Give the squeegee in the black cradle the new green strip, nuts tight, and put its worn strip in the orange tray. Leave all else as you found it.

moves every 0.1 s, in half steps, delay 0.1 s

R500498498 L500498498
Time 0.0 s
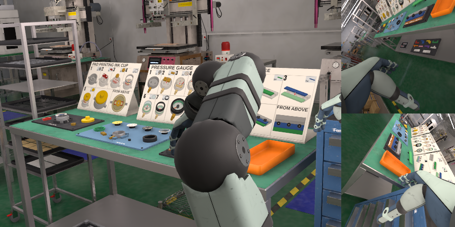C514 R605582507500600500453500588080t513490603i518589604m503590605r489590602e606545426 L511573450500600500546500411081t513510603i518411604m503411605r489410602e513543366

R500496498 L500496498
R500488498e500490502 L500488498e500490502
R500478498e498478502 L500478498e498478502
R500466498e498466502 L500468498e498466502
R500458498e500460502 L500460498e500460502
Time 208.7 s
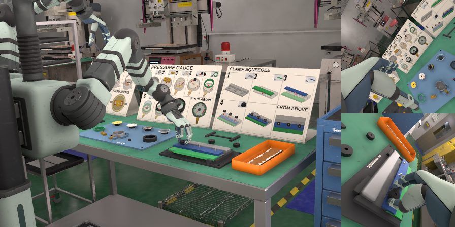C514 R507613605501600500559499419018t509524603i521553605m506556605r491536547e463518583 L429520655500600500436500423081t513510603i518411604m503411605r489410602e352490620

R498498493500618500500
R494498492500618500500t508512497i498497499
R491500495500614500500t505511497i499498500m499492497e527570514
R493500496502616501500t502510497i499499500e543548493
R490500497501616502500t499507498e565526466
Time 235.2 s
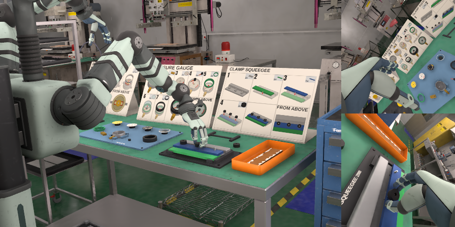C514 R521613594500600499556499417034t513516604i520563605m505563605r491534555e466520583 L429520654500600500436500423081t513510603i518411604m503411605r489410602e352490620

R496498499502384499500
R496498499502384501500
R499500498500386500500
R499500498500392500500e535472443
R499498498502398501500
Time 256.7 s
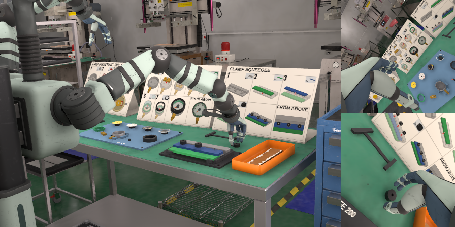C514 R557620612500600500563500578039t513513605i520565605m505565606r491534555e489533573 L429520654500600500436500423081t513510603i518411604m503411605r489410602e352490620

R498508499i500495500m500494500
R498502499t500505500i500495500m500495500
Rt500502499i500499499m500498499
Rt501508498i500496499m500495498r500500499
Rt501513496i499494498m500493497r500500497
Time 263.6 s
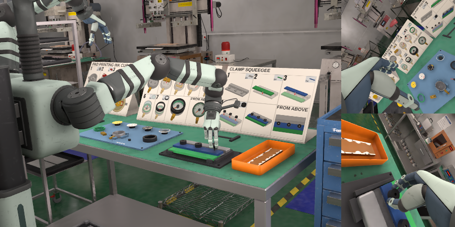C514 R534612583500600500474500404018t512523604i520553604m505555605r491536547e488539578 L429520654500600500436500423081t513510603i518411604m503411605r489410602e352490620

hold
Rt502511497m500496499
hold
hold
R499502498
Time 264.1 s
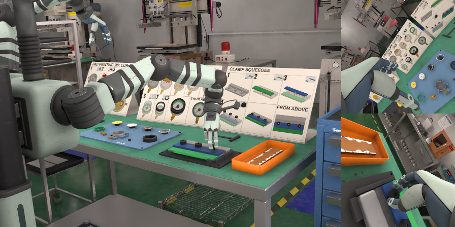C514 R534612583500600500474500404019t513523604i520553604m505555605r491536547e488540578 L429520654500600500436500423081t513510603i518411604m503411605r489410602e352490620

R501504498500504500500
R499504498500516500500
R499502498500534500500t502512497m500495498
R499502498501564498500t502514496i498493498m500494498
R499502498501592498500t503517495i498492497m500492497e556510420
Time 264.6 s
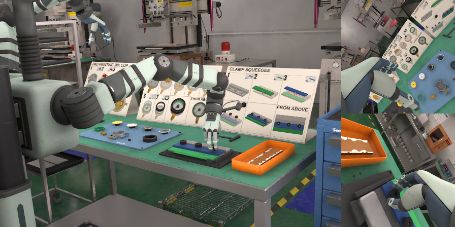C514 R534613583500600500462500407018t512523604i520553604m505555605r491536547e491539574 L429520654500600500436500423081t513510603i518411604m503411605r489410602e352490620

R497500497502608501500
R497500495502616501500
R497500497500618500500
R495500496500618500500
R494500498500618500500
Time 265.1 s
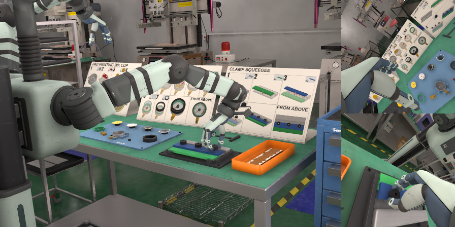C514 R534613583501600500402500479018t512523604i520553604m505555605r491536547e502539552 L430520654500600500436500423081t513510603i518411604m503411605r489410602e352490620

R496500499500618500500
R496500499502618499500
R494500498501620498500
R496500501500620500500e480468399
R496502501500618500500
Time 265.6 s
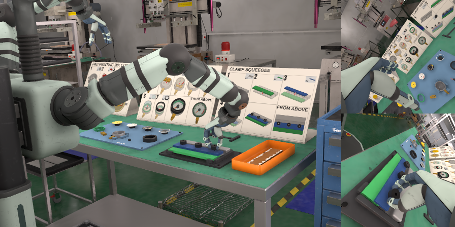C514 R533613583501600499436501577018t512523604i520553604m505555605r491536547e502528528 L429520654500600500436500423081t513510603i518411604m503411605r489410602e352490620

R496502501500618500500
R496502501500618500500
R496502501500618500500
R496502501501618498500
R496500501501612498500
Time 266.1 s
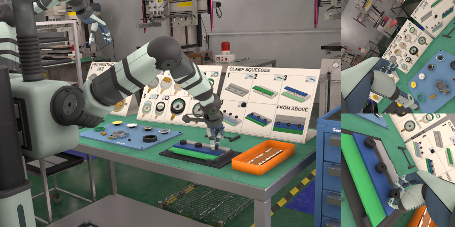C514 R533613583500600499539501592018t512523604i520553604m505555605r491536547e496522511 L429520654500600500436500423081t513510603i518411604m503411605r489410602e352490620

R498500499500602500500
R498502499500598500500
R498500499501598498500
R498500499501600498500
R500500500499608498500
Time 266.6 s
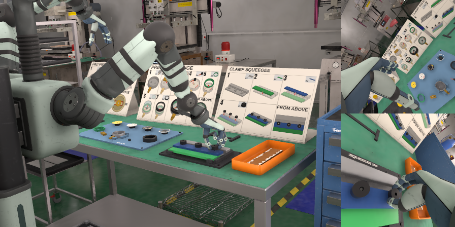C514 R534613583500600500598500521018t512523604i520554604m505555605r491536547e492513535 L429520654500600500436500423081t513510603i518411604m503411605r489410602e352490620

R500500500498614499500
R501500498501616498500
R501502498501618498500
R499502496500618500500e477558595
R499500496500616500500e472566594
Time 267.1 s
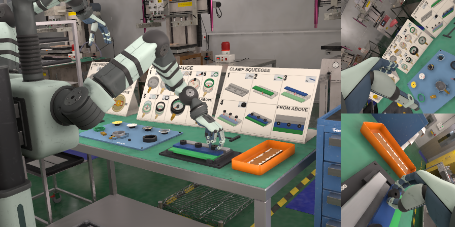C514 R534613583501600500567499426018t513523604i520553604m505554605r491536547e488522563 L429520655500600500436500423081t513510603i518411604m503411605r489410602e352490620

R501500496498606499500
R501500496500594500500t501517495m500494498e491594562
R501502498502594499500e491584545
R499500498502602499500e507574521
R497500497500610500500e530562490
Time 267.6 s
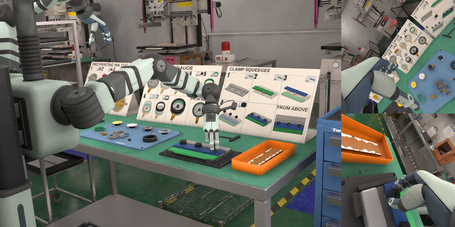C514 R534613583501600500476500403018t512523604i520553604m505555605r491536547e484541582 L429520655500600500436500423081t513510603i518411604m503411605r489410602e352490620

R497502495500612500500e549536458
R497500495499598502500e550512447
R499498496501554502500
R499500496502516501500
R497500497
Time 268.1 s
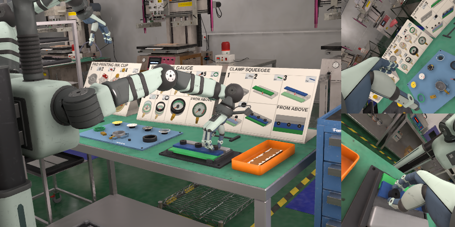C514 R534613582500600499411500454018t512524604i520553604m505555605r491536547e493548575 L430520654500600500436500423081t513510603i518411604m503411605r489410602e352490620

hold
hold
R499496498t502510498i499495499m500495499
R496494499500498500500t500502500i500499500m500499500e501496498
Rt500499500i500501500m500501500e501492496
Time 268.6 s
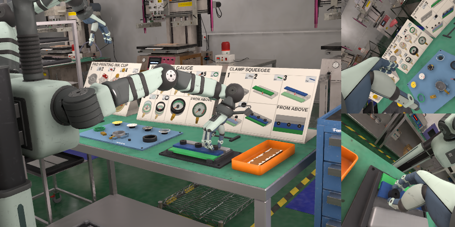C514 R534613582500600499411500455019t512523604i520554604m504555605r491536547e493548574 L429520654500600500436500423081t513510603i518411604m503411605r489410602e352490620

R499496498500496500500
R500496500500484500500i500501500m500501500
R500498500500466500500t500499500i500501500m500501500
R498498499501432498500t500496500i500504500m500504500
R498498501501400498500t500495500i500507500m500507499r500499503
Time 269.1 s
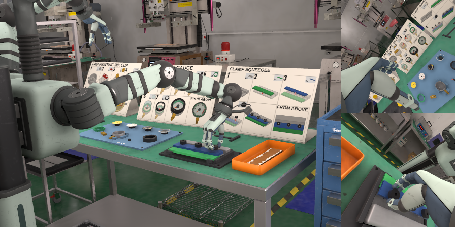C514 R534613582500600499421500439023t511521604i520556604m504558606r491536547e491545575 L429520654500600500436500423081t513510603i518411604m503411605r489410602e352490620

R497498503500386500500t501496500r500498505
R496496501500384500500i500503501m501502500r500498506
R496496499498384499500
R498498501498384499500r500500503
R498500501500384500500
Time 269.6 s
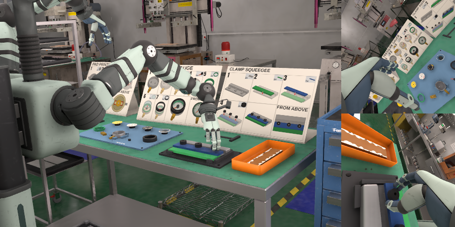C514 R534613583501600499516499401033t512517604i520562605m505563605r491534554e477528581 L429520654500600500436500423081t513510603i518411604m503411605r489410602e352490620

R498498501500384500500
R496498499500384500500
R496498499500384500500e474454474
R497500497502382501500
R497500497502386501500
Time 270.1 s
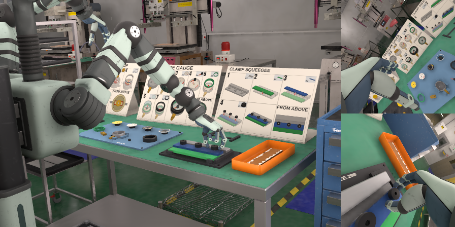C514 R533613583500600499595500468033t512516604i520562605m505563605r491534555e466512577 L429520654500600500436500423081t513510603i518411604m503411605r489410602e352490620

R499498498502390499500
R501498498502396499500
R501498496500398500500
R499500496500398500500
R499500496500396500500
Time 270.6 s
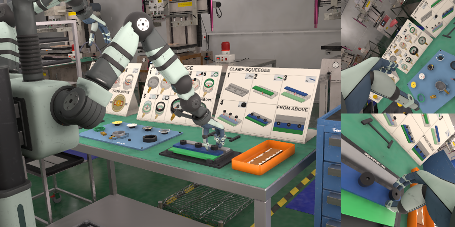C514 R533613583500600499579500562033t512516604i520562605m505563605r491534555e477506557 L429520654500600500436500423081t513510603i518411604m503411605r489410602e352490620

R501498498500388500500
R501498496500384500500
R501500496500382500500
R499500496499380502500
R499500496499380502500
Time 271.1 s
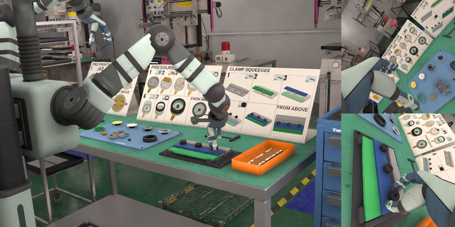C514 R533612583501600500486500599033t512516604i520562605m505563605r491534555e493516542 L430520654500600500436500423081t513510603i518411604m503411605r489410602e352490620

R499500496500386500500
R499500498500392500500
R499500498498396499500
R503498497498396499500e522592510
R503496497498394499500
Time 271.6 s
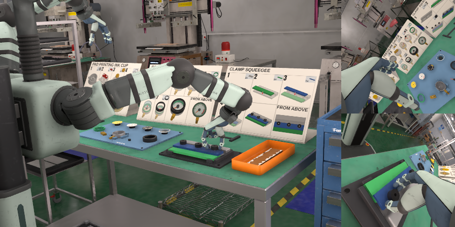C514 R533613583501600500407500537033t512516604i520562605m505563605r491534555e506541542 L430520654500600500436500423081t513510603i518411604m503411605r489410602e352490620

R496496499500388500500e492534558
R495498503498384499500e478500577
R495496505498382499500e466476584
R497494503498390499500e460472582
R498494499498418499500
